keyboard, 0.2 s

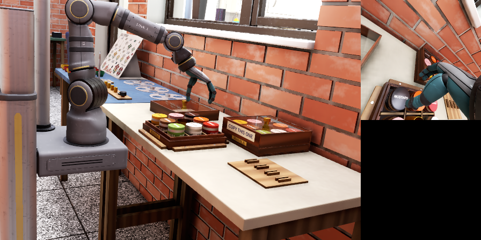R 89 255 1319, 0 100 -2, 100 0 0, 62, tips 13 1 105, 18 77 105, 3 76 106. Base. Camera 1175, 2 25 97, 100 -9 0

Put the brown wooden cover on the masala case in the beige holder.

> a6 r3 w38 q8 x1
